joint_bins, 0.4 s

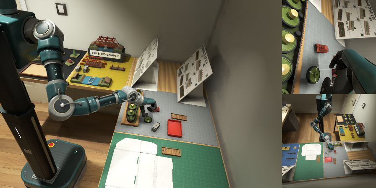R joints -51 24 58 101 40 -41 -19, 127 -664 54, -14 -40 -91, 90 -44 5, 14, tips 17 26 106, 17 68 108, 7 44 74, -10 40 66, -22 39 60. Torso joints 772. Base. Camera -644 -726 826, 76 12 -63, 23 -97 9

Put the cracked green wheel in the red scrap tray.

135 126 118 115 124 140 123 38 128 128 128 128 128 128 128 128 128 128 128 128 128 128 128 128 128 128 128
